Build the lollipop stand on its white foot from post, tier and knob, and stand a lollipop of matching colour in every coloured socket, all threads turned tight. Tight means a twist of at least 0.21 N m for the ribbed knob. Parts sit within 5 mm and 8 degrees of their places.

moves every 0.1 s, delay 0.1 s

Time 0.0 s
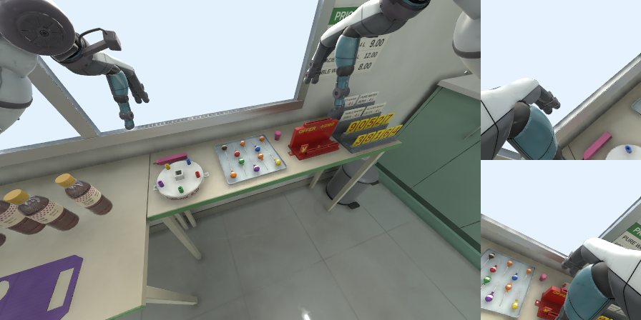C547 R554543352500600499484501599119t521486652i530630654m506630655e655539291 L425560357501600501516500401119t522514652i530370654m506370654e350556263

hold
R500497500 L500497500
R500491500e497499503 L500491500e505503503
R500484499e496495503 L500483500e508502505
R500478499501500500500e496488503 L500477500e509496505
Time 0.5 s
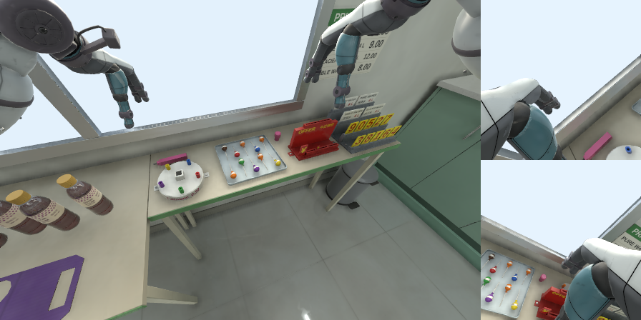C547 R554542353500600499484500599119t521486652i530630654m506630655e654541292 L425559358501600501516501401119t522514652i530370654m506370654e350558264

R500473499e495485504 L500473499501500500500e509492506
R500473500e495484504 L500473499e508489504
R500476500e496483502 L501476499e507486503
R500478500e498481499 L500479500e506484501
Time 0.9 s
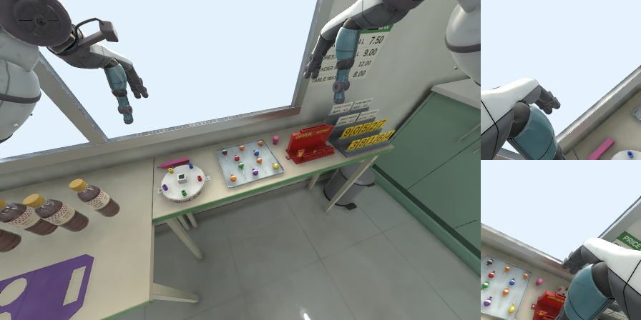C547 R553541355500600500484500599119t521486652i530630654m506630655e652544296 L425557360501600502515502401119t522514652i530370654m506370654e353564268

R500477499e498480498 L500477500e506483501
R500477499e499479497 L500477500e506483500
R500478500e499478496 L500477500e506482499
R500477500e499477496 L500478500e506482498
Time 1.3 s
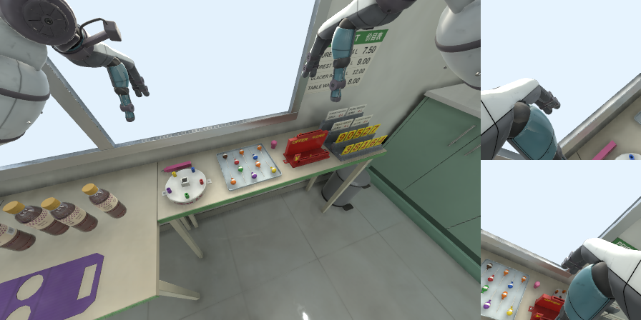C547 R553541358500600500484500599119t521486652i530630654m506630655e650546299 L424557363501600502515502401119t522514652i530370654m506370654e355567272

R500478500e499477495 L500478500e506481497
R500478500e499478494 L500479500e507482497
R500482501e500479493 L500483500e508485496
R500488501e500481491 L500490500e508488494
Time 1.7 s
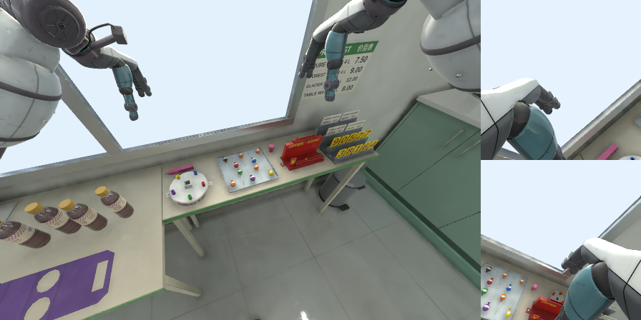C547 R552543363500600500484500599119t521486652i530630654m506630655e649548302 L423559368501600502515502401119t522514652i530370654m506370654e357571276

R499498501499500500500e500490493 L500500501499500500500e508498495
R499503501 L500504501499500500500e506504499
R500504502
hold
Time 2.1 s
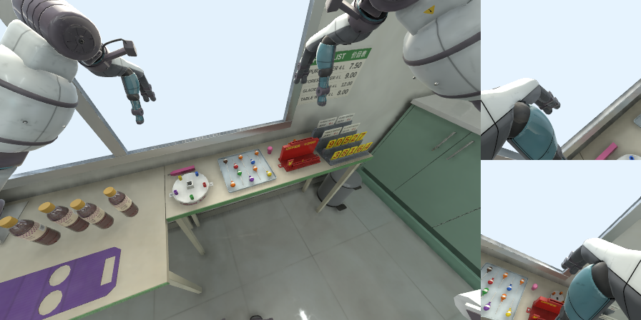C547 R551549367500600499484501599119t521486652i530630654m506630655e648550303 L423566372501600500516500401119t522514652i530370654m506370654e360576278

hold
R500498498
B500499501
B499496502
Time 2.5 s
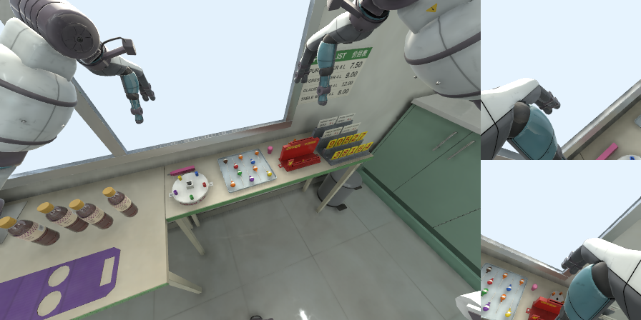C547 R551548367500600499484501599119t521486652i530630654m506630655e648550303 L423565372501600501516501401119t522514652i530370654m506370654e360576278

B498493505
B498489507
B498485510
B497481512
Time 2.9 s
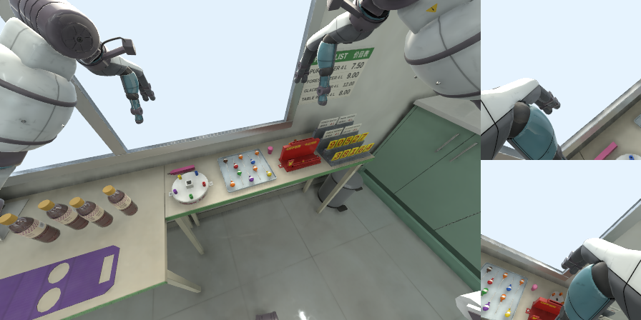C547 R551548367500600499484501599119t521486652i530630654m506630655e648550303 L423565372501600501516501401119t522514652i530370654m506370654e359576278

B496478515
B495475517
B495472519
B495469521
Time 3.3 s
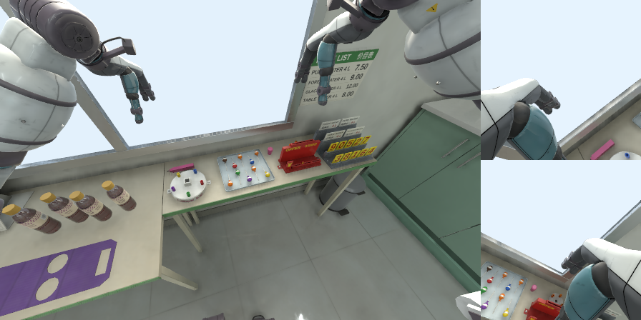C547 R551548367500600499484501599119t521486652i530630654m506630655e648550302 L423565372501600501516501401119t522514652i530370654m506370654e359576279

B495467522
B494465523
B493463525
B493461526
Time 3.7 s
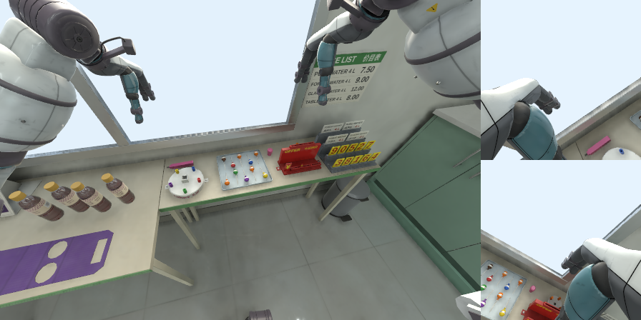C547 R551548367500600499484501599119t521486652i530630654m506630655e647550302 L423565372501600501516501401119t522514652i530370654m506370654e358576279

B494460527
B494460527
B493459527
B493459527
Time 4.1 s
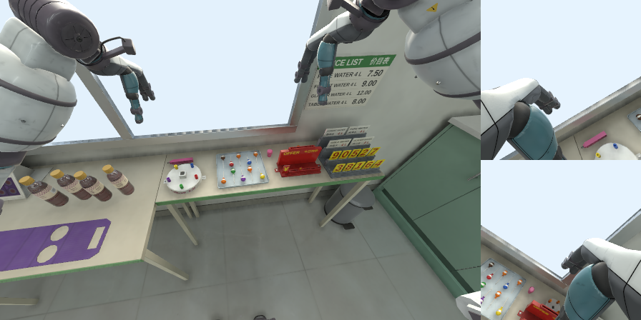C547 R551548367500600499484501599119t521486652i530630654m506630655e647550302 L423565372501600501516501401119t522514652i530370654m506370654e358576279

B493460527
B494461527
B494461526
B494463525
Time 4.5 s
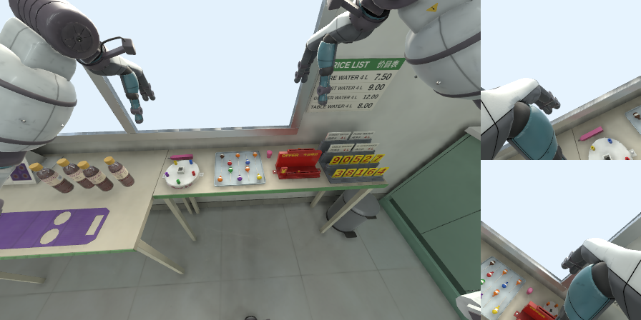C547 R551548367500600499484501599119t521486652i530630654m506630655e647550302 L423564372501600501516501401119t522514652i530370654m506370654e358576279

B494465523
B494467522
B494469521
B495471519
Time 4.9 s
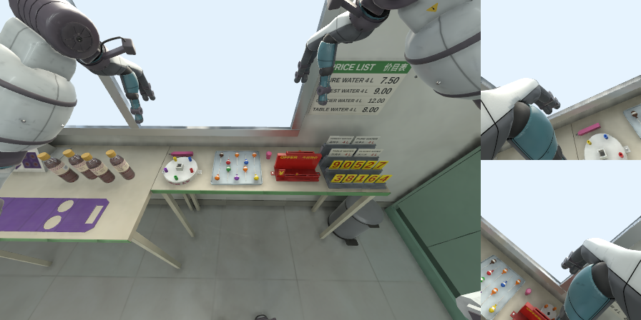C547 R551548367500600499484501599119t521486652i530630654m506630655e647550302 L423565372501600501516501401119t522514652i530370654m506370654e358576279

B496474517
B496478515
B497482513
B497485510
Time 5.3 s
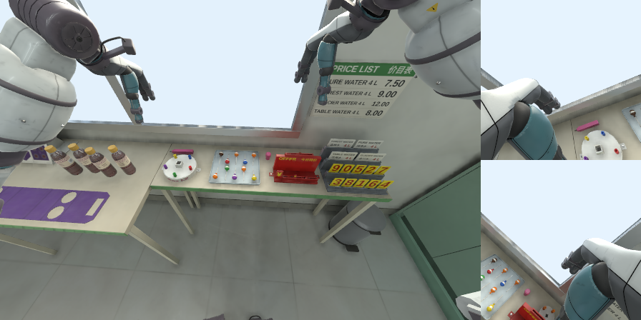C547 R551548367500600499484501599119t521486652i530630654m506630655e647550302 L423565372501600501516501401119t522514652i530370654m506370654e358576278

B498488508
B498492505
hold
hold
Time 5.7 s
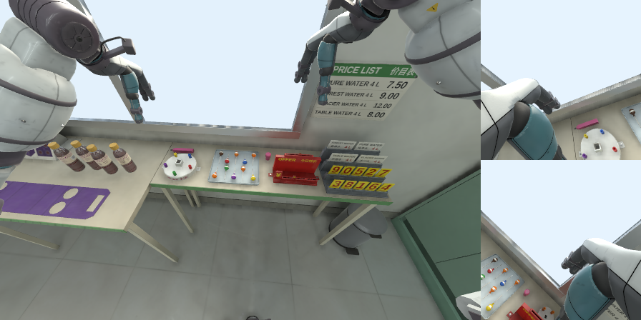C547 R551548367500600499484501599119t521486652i530630654m506630655e648550303 L423565372501600501516501401119t522514652i530370654m506370654e359576278

hold
hold
hold
hold
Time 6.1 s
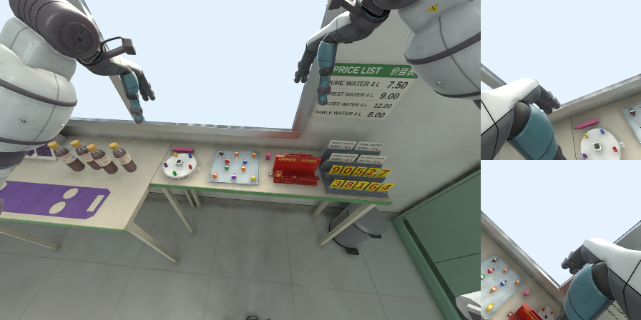C547 R551548367500600499484501599119t521486652i530630654m506630655e649550303 L423565372501600501516501401119t522514652i530370654m506370654e360576278

hold
hold
hold
hold
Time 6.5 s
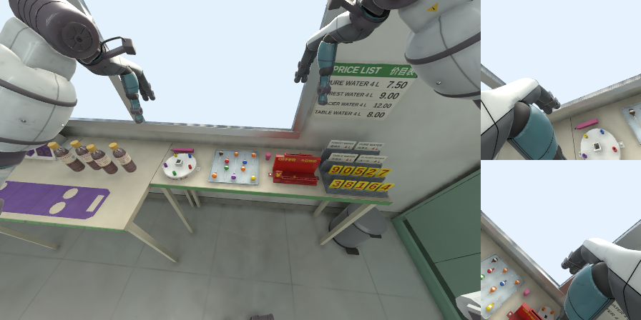C547 R551548367500600499484501599119t521486652i530630654m506630655e648550303 L423565372501600501516501401119t522514652i530370654m506370654e359576278

Li499500500m500502500
Li497500500m500524498
Li495500500m500554482
Li494500499m502565454
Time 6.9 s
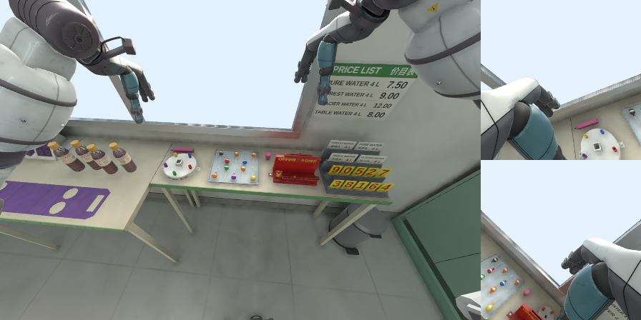C547 R551548367500600499484501599119t521486652i530630654m506630655e648550303 L423565372501600501516501401114t522514652i528370653m506387653e360576278

Li495500499m503545449
Li497498499m502518465
hold
Lm500502492
